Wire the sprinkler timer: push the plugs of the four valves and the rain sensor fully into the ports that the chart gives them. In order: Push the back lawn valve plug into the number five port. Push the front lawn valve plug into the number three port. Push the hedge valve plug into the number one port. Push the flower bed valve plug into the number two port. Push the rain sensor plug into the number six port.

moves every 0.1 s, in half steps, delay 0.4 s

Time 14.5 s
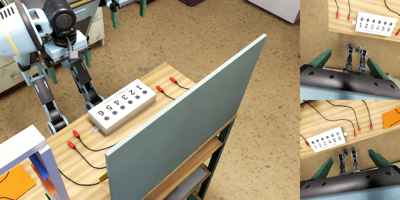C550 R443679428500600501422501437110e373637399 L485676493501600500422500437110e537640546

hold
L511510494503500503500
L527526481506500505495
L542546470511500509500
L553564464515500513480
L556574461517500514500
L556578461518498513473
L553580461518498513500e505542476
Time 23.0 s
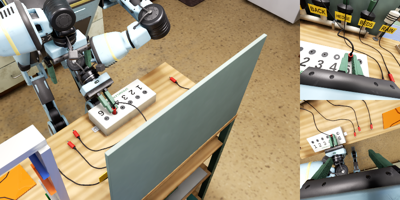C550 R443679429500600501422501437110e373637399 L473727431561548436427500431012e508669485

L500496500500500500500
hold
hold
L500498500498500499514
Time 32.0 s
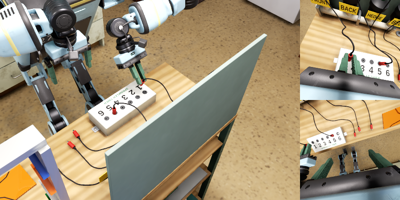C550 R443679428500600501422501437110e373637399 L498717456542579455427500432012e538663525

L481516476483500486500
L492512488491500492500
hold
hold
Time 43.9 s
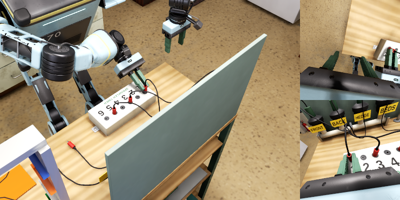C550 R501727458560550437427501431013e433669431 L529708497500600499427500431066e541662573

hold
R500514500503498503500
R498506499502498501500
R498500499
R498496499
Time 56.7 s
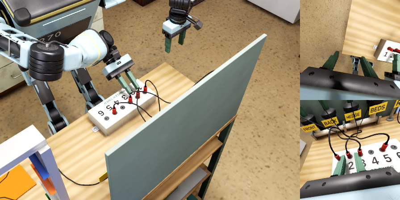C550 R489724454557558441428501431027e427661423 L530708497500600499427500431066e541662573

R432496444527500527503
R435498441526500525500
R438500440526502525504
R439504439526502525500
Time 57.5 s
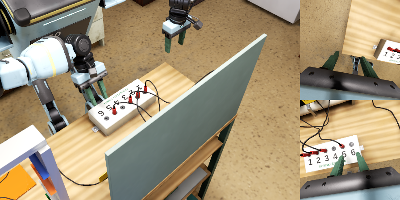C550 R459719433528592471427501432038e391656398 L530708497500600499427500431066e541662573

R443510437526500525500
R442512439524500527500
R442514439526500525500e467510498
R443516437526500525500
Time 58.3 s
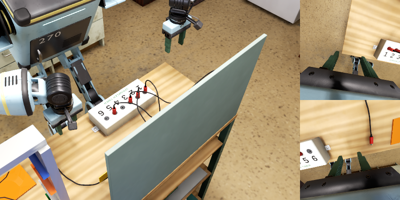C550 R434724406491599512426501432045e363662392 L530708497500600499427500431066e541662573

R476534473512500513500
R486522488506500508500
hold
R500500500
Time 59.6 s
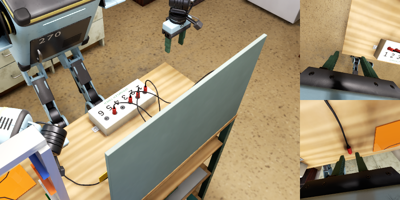C550 R419737390470589534426501433031e363672391 L530708497500600500427500431066e541662573

hold
hold
R500500500500500500497
hold
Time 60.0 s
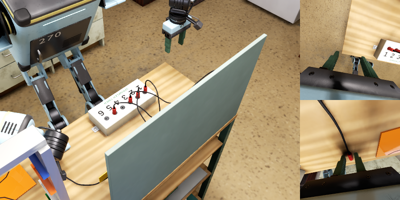C550 R420742390470589534426501433027e364673391 L530708497500600499427500431066e541662573

R500500500500500500476
hold
hold
hold
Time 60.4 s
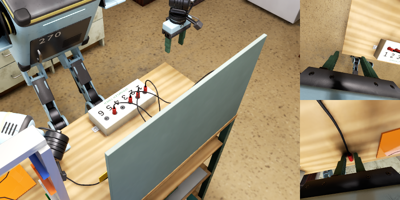C550 R420743390470589534426501433024e364673391 L530708497500600500427500431066e541662573

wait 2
R503482503495500496500
R506462505489500491500
R513452509483500483500
R521452516477500477500
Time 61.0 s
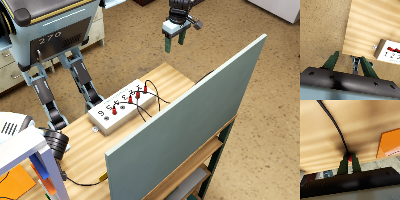C550 R420743390470589534426501433013e364673391 L530708497500600500427500431066e541662573

R527456521473500476500
R530460524471500475500
R533466526473500473500
R537468527473500473500
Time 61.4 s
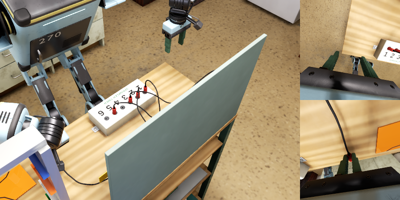C550 R422735392479594525426501433013e360670391 L530708497500600500427500431066e541662573

R539472529473500473500e497478503
R540476530473498473500
R540478533473498473500
R540480533474500475500
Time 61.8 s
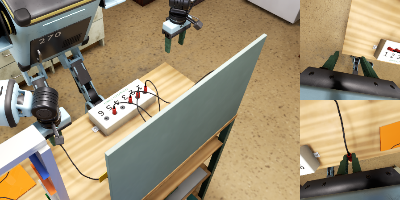C550 R428727397495600507426501433013e354665392 L530708497500600500427500431066e541662573

R542480531473500473500
R543484533471500475500
R543486533471500475500
R543488533473500473500
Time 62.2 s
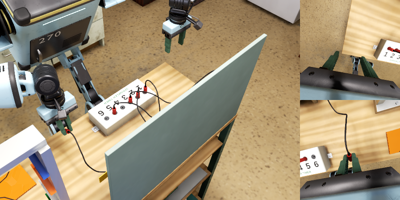C550 R437721404517597483426501432013e354661392 L530708497500600500427500431066e541662573

R543492533473500473500
R543494533471500475500
R545494531471500475500e571508507
R546496532471498475500e577512512
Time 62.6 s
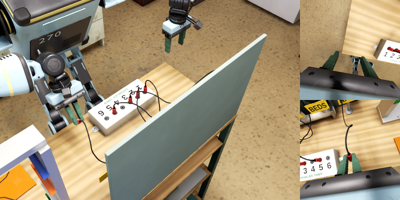C550 R447717411535586464427501432013e361661392 L530708497500600500427500431066e541662573

R546502532473498473500e581524517
R543506530473500473500e579526519
R536512523477500477500e571514522
R528516514483500486500e555498519
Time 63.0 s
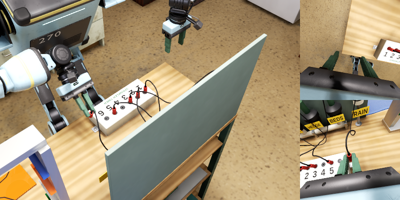C550 R456716418550569447427501432013e374663392 L530708497500600500427500431066e541662573

R514510505491500492500e532498515
Re509500505
R498502499
hold
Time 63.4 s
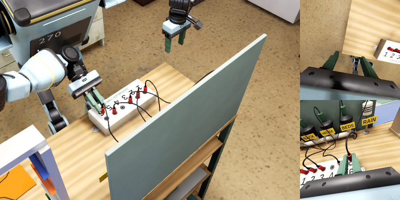C550 R465718424561549437427501431013e391667396 L530708497500600500427500431066e541662573

hold
hold
R500510500e506498502
R500522500e512498505
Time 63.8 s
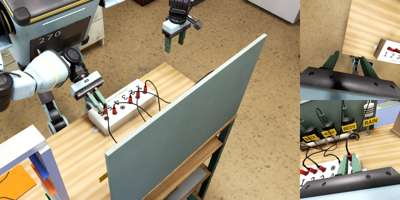C550 R466719425562546436427501431013e395666398 L530708497500600500427500431066e541662573

R500526500e515498508
R500522500e512494505
R500518500
R500516500
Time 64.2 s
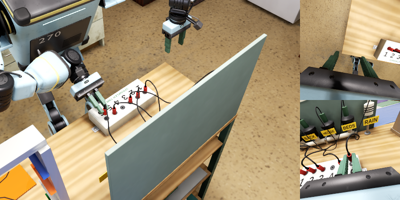C550 R466721424561546436427501431013e395666398 L530708497500600500427500431066e541662573

R500518500500500503500
R499520502
R499524502503500503500
R500530500506500505500
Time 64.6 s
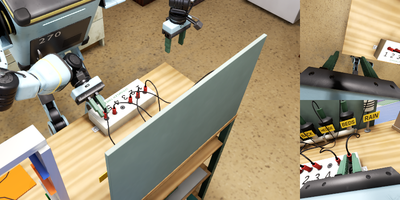C550 R466725424561545436427501431013e398666399 L530708497500600500427500431066e541662573

R499524502
hold
hold
R500516500505498504500
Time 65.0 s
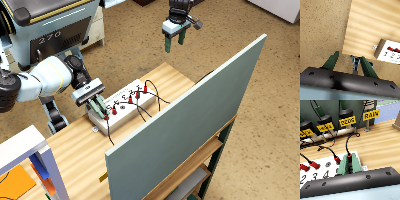C550 R466728424561545435427501432013e399668400 L529708497500600499427500431066e541662573

R500508500503498503500
R500502500
R500498500
hold
hold
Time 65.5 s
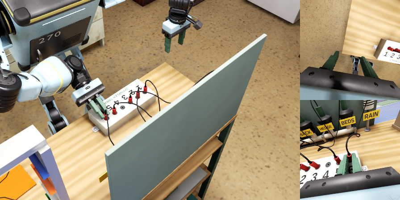C550 R466728424561545435427500431013e399668400 L529708497500600500427500431066e541662573

R500498500498500499514
R500500500
R500500500500500500500
hold
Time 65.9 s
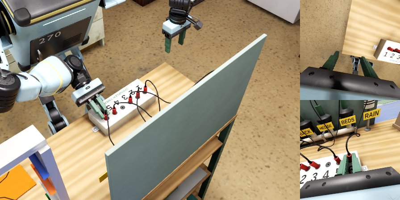C550 R466728424561546436427500431013e398668400 L530708497500600500427500431066e541662573

hold
hold
hold
R491490508506500505500
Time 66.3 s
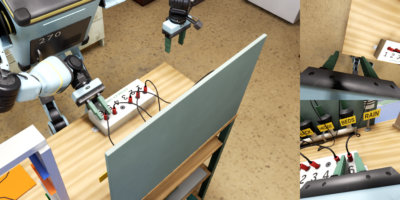C550 R466728424561546436427500431027e398668400 L530708497500600499427500431066e541662573

R480480514514500512506
R470470516520500517500
R463466515523500523516
R460462510524500524500
R458464503524500524517
R454466495524500524500
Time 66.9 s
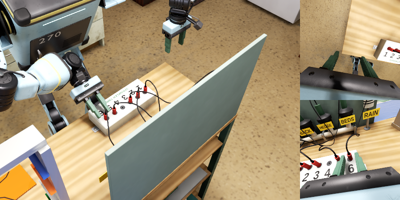C550 R464725426559551438428501431033e396665399 L530708497500600500427500431066e541662573

R455466487524500524503
R455468482526500525500
R457472479524500524500
R465476480521500518500
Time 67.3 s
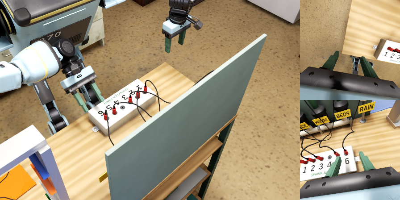C550 R456717428549571449427500431063e386656396 L530708497500600499427500431066e541662573

R473482485515500513500e459488501
R485490492509500508500e477490501
hold
hold
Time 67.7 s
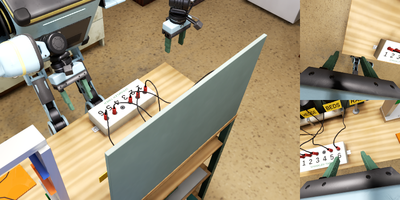C550 R447711425537585462428500431066e369650394 L530708497500600499427500431066e541662573

hold
hold
hold
hold
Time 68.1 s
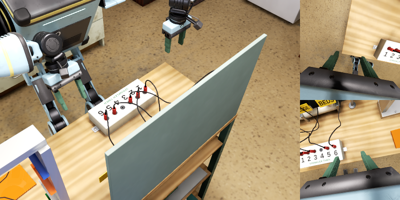C550 R442708422530591471428501431066e363648394 L530708497500600500427500431066e541662573

hold
hold
hold
hold
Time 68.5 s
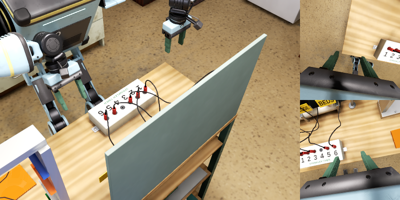C550 R442708422529591470428501431066e364648394 L530708497500600500427500431066e541662573

hold
hold
hold
hold
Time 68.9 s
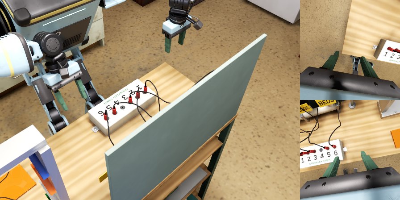C550 R442708422529591470428501431066e364648394 L530708497500600500427500431066e541662573

done
